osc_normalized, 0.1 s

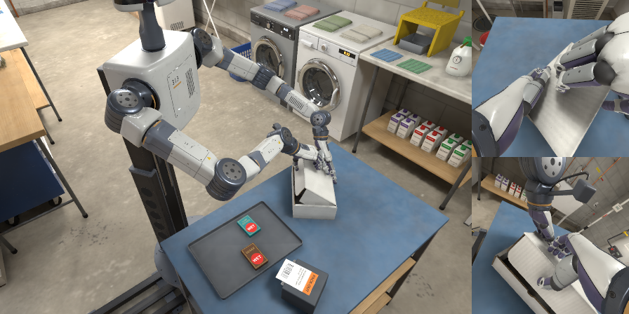R 543 148 948, 10 6 -99, 83 55 12, 61, tips 16 6 124, 21 82 125, 4 82 125, -12 81 122, -27 82 109. L 561 197 879, -43 -42 -80, -90 26 35, 31, tips 56 -104 74, 27 -146 94, 4 -154 102, -18 -145 98, -40 -123 85. Base. Camera 651 -788 1860, -30 67 -68, 93 36 -5

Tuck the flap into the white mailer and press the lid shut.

[0.000, 0.000, 0.000, 0.000, 0.000, 0.000, 0.08, 0.000, 0.000, 0.000, 0.000, 0.000, 0.000, 0.000, 0.000, 0.000, 0.000, 0.000, 0.000, 0.000, 0.000, 0.000, 0.000, 0.000, 0.000, 0.000, 0.000, 0.000, 0.38, 0.000, 0.000, 0.000, 0.000, 0.000, 0.000, 0.000, 0.000, 0.000, 0.000, 0.000, 0.000, 0.000, 0.000, 0.000, 0.000, 0.000, 0.000]
